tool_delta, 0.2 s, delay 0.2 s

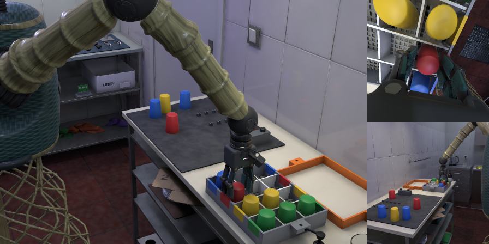R 173 766 1126, 0 100 0, -89 0 -46, 56. Base. Camera 841, 0 44 90, 100 -1 0

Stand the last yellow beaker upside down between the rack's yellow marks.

R499500482 B500500500
